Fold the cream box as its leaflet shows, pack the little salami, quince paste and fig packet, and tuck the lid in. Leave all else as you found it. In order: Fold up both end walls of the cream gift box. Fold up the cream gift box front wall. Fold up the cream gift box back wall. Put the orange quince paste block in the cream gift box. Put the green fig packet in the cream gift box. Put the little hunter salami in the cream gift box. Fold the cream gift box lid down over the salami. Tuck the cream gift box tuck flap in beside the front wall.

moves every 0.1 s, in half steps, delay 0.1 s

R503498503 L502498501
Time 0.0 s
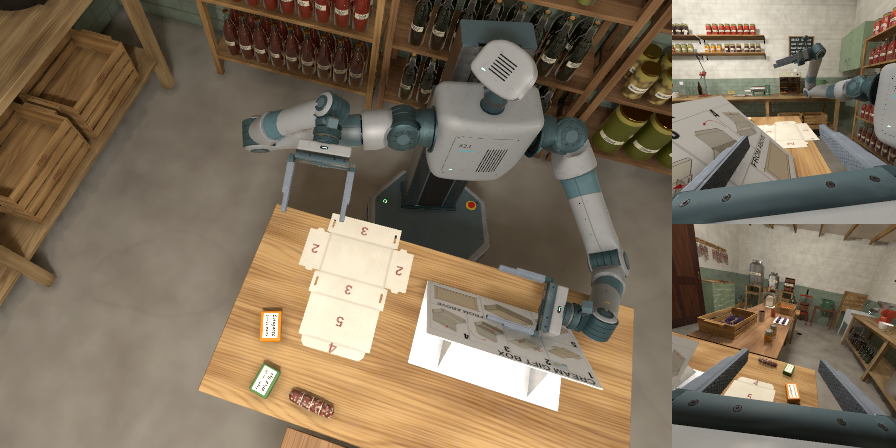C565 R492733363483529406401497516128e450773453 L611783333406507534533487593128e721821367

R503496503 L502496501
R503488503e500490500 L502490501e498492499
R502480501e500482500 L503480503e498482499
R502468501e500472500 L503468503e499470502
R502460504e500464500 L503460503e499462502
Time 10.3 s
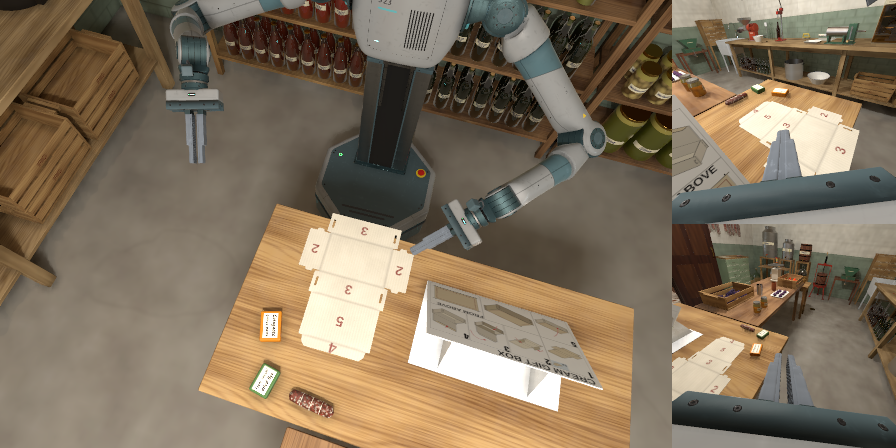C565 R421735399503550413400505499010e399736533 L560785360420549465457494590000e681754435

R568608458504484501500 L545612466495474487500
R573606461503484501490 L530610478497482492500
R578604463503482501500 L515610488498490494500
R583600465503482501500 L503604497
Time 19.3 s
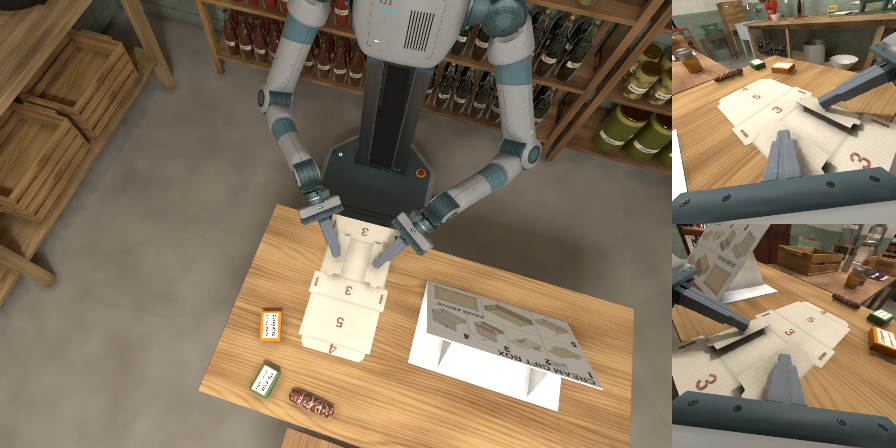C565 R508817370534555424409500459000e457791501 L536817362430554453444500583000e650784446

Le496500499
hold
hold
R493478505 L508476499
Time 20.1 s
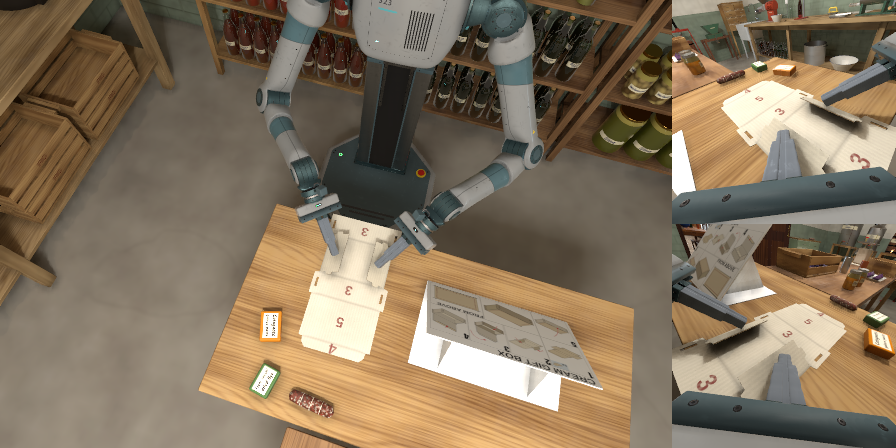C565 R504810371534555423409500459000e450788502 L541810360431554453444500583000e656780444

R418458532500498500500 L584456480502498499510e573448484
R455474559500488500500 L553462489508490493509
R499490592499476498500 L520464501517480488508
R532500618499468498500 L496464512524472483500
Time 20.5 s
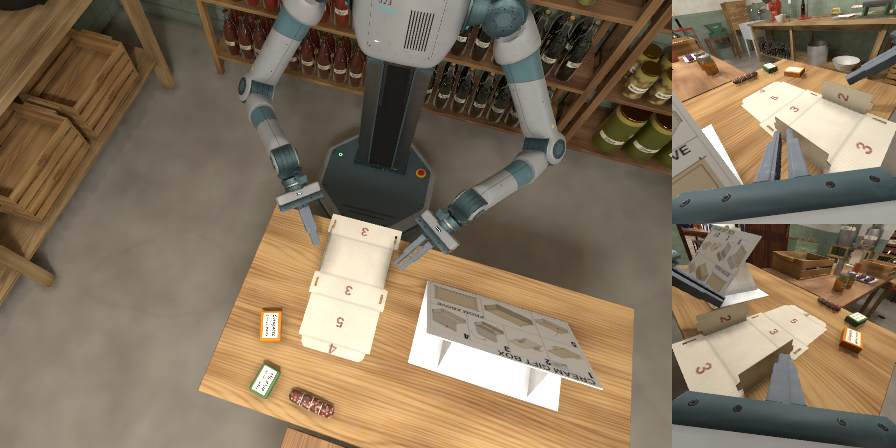C565 R492804378536555425410500456000e437782509 L554803357433557452441499581008e664774442

R543504625497466499500 L489466517525468480508
R557506620497466499500 L490472512527466480500
R571510606499468498500e463472545 L490480508527466480506
R587514581499474498500 L488490502527468480500
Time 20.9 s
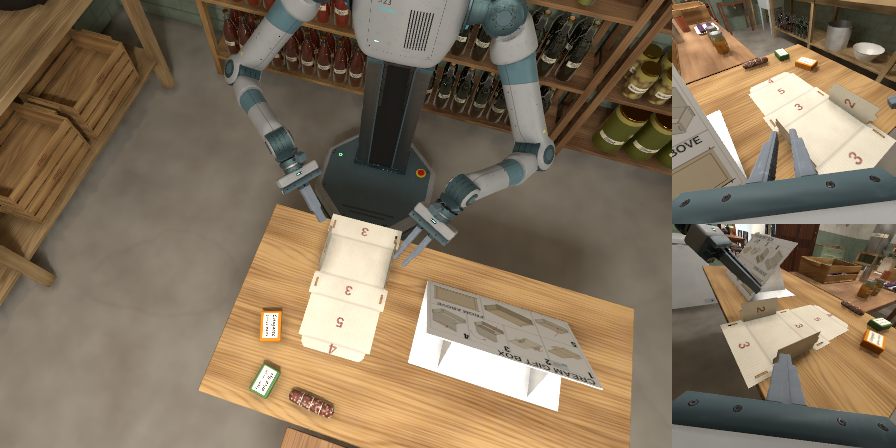C565 R498805397549554432419499441000e430777519 L552798359447569451429495570021e655777438

R601520555499480498500 L487496498527468480506
R611522525499486498500 L488502496527468480500
R614524503 L487506494527468482505e418478438
R613526489 L487508494527468482500e430464432
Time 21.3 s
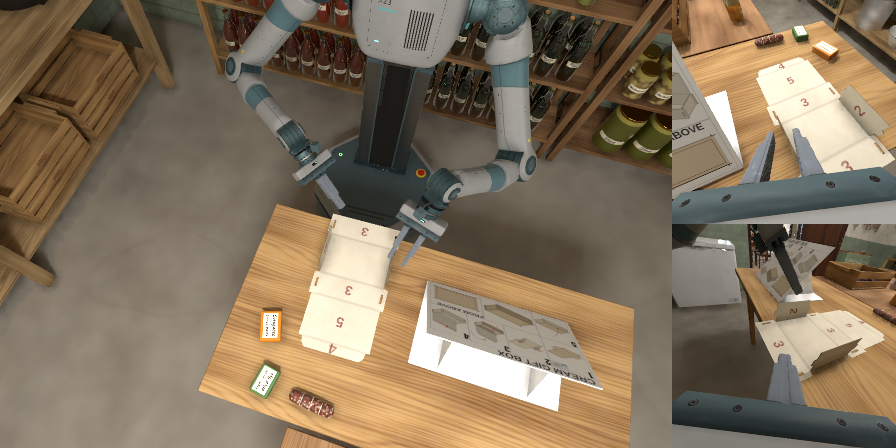C565 R515808408558553438427500431000e433779522 L550797359465582455416494554033e640777429

R613526482 L486508492527468480506e437454427
R611526479 L487508494527468480500e436450430
R604524481 L487506494525470480500e439452437
R572516488 L490504497517480488500e457464458
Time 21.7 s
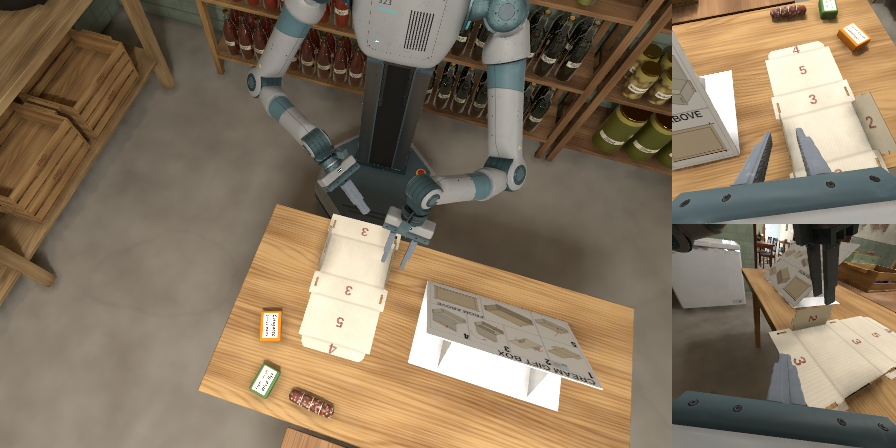C565 R534813405559553439428500430000e450790517 L547799358483592464407497536044e628770417

R537506495
hold
L501498504502500499500
hold
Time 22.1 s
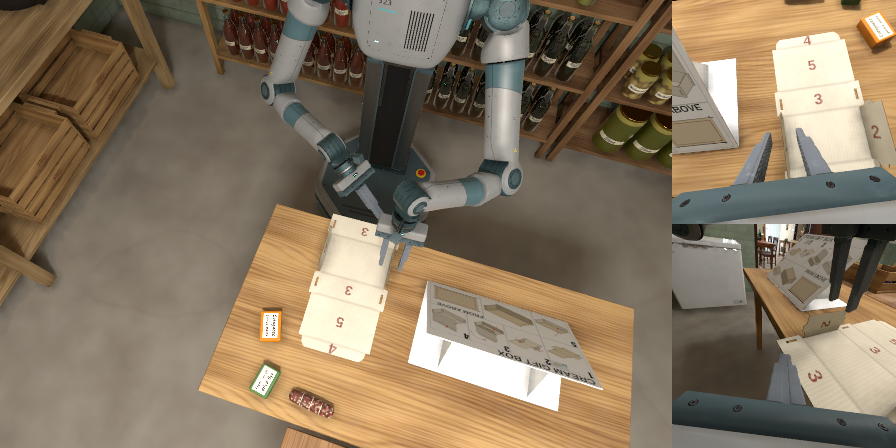C565 R544815403559553439428500430000e458793514 L546800357492595470404500527044e623766412

L501498502500500500500
L501502502500500500497
R503500503 L503524503e516494496
L503550503e530488493
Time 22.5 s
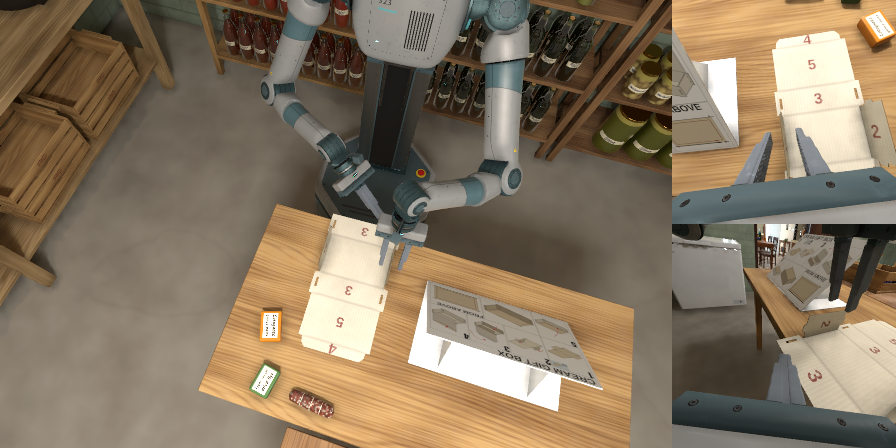C565 R543815403559553439428500430000e458793514 L546800357492595470404500527041e623766412

R506500504 L505566502e535486491
R503502501 L504564501e523494500
R501516497 L503546501e512502504
R498528494 L501530502498500501460
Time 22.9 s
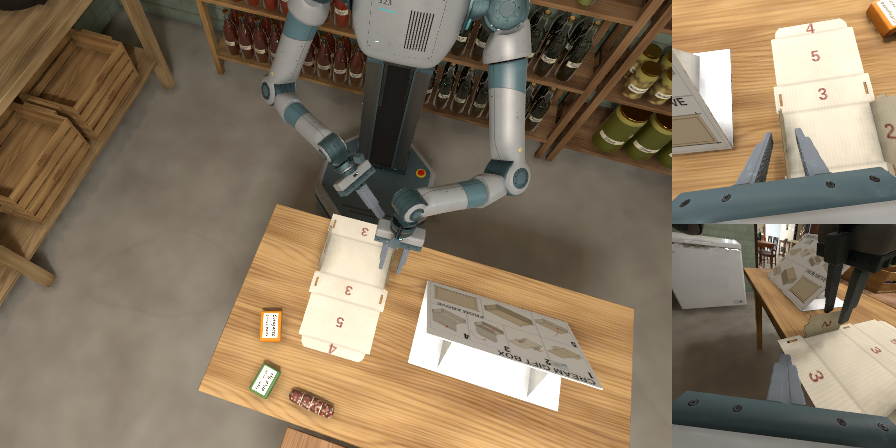C565 R544815403559553439428500430000e459794515 L547810357492595470404501527041e627764411

R498530494
R498520494
R498510494
R497502492
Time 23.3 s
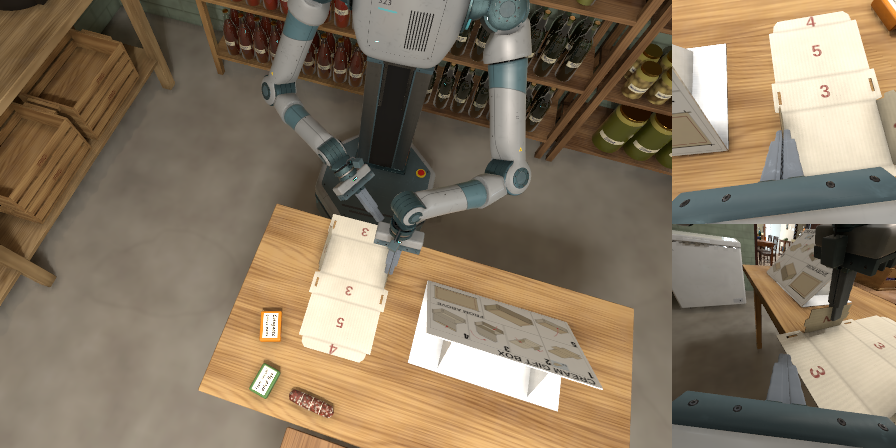C565 R544820402559553439428500430000e459794514 L547813357492595470404501527001e628765412

R496500489
R496498484
R498494488
R500490494
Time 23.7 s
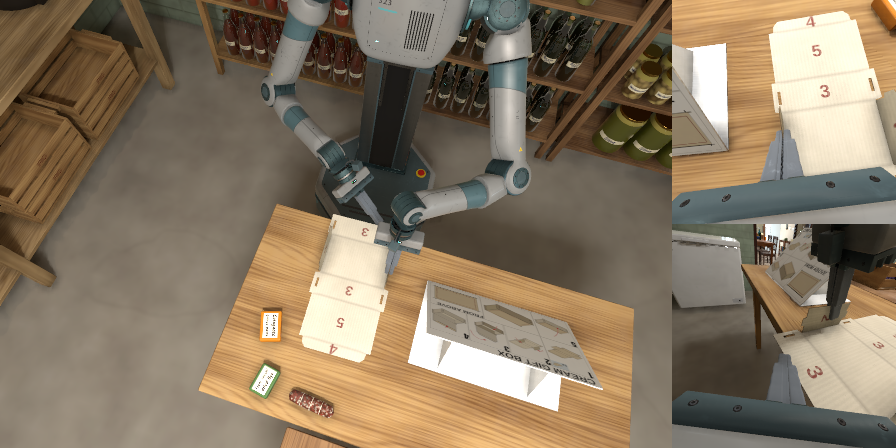C565 R543821400559553439428500430000e459793512 L547813357492595470404501527001e628765412

R499484496
R499480496
R498470494
R499462492
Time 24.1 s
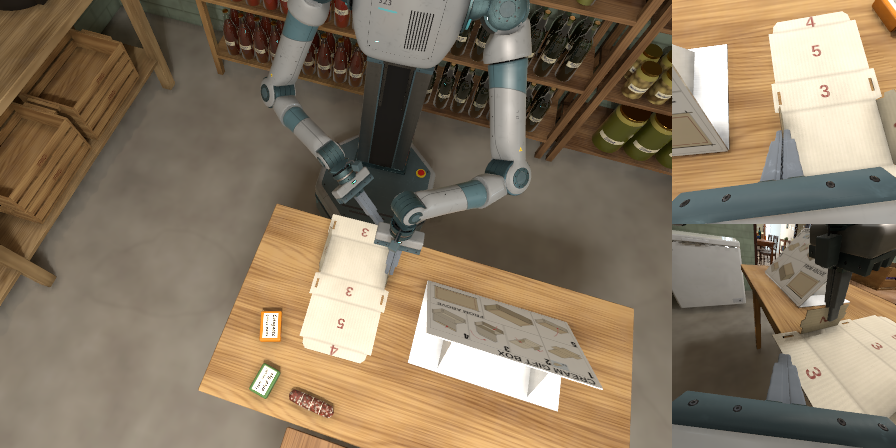C565 R543819399559554440428500430000e458793512 L547813357492595469404501527001e628765412

R496454484
R494450479
R491452469
R489454464
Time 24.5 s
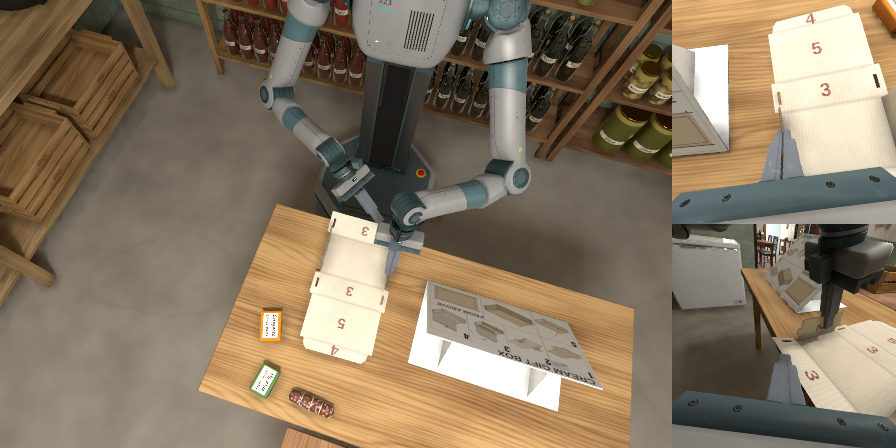C565 R542812398559554440429501430000e458792509 L547813356492595469403501526001e628765412

R490462461 L500500506
R489470459e489486453
R491490463
R491508465
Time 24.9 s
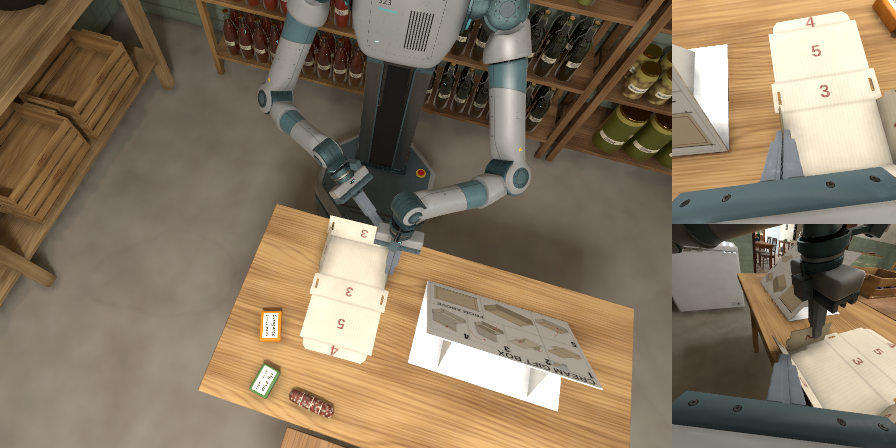C565 R541806391559553440428500430000e457791502 L547813357492595469404501526001e628765412

R491524469
R492534471
R492526473
R494514479
